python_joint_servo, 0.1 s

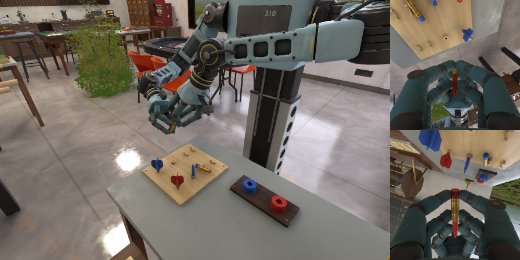R joints 16 38 -29 100 -82 51 7, 488 -61 146, 25 90 -36, -94 15 -29, 8, tips 19 -11 131, 19 12 130, -19 12 130, -19 -12 130. L joints 92 31 -100 103 85 -53 -123, 484 -18 188, 19 -42 -89, 92 -23 31, 0, tips 19 8 129, 19 -6 129, -19 -11 130, -19 11 130. Torso joints 745. Base. Camera 828 403 487, -59 -61 -53, -71 70 -2
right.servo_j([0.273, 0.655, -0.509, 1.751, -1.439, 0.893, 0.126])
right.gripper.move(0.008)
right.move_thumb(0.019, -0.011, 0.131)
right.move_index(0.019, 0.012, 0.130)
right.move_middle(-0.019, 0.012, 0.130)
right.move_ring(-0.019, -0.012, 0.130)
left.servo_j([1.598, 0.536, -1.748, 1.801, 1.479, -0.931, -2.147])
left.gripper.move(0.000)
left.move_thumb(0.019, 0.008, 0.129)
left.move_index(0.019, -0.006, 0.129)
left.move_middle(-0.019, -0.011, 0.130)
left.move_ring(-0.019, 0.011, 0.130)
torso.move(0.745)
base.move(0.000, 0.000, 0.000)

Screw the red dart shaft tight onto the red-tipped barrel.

right.servo_j([0.274, 0.655, -0.510, 1.751, -1.440, 0.893, 0.127])
right.gripper.move(0.000)
right.move_thumb(0.019, 0.004, 0.124)
right.move_index(0.019, -0.011, 0.118)
right.move_middle(-0.019, -0.012, 0.117)
right.move_ring(-0.019, 0.010, 0.119)
left.servo_j([1.616, 0.522, -1.761, 1.779, 1.501, -0.925, -2.483])
left.move_thumb(0.019, 0.001, 0.125)
left.move_index(0.019, 0.005, 0.122)
left.move_middle(-0.019, 0.005, 0.122)
left.move_ring(-0.019, -0.006, 0.122)
